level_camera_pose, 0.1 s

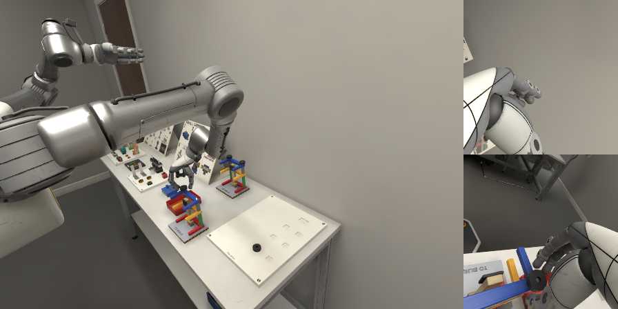R -250 517 843, 1 100 1, -100 0 10, 37, tips 14 24 134, 26 77 135, 7 78 136, -11 43 71. L -354 -9 953, 99 11 11, 12 -12 -99, 104, tips 9 10 133, 25 -112 135, 6 -113 135, -11 -113 131. Base. Camera 684, -4 42 91, 100 9 0
R438629461501600501400500510037t500500500i500500500m500500500r500500500 L411498488599511511512488401104t500500500i500500500m500500500r500500500 B500500500

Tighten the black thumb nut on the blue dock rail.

R437629461500600500408500461037
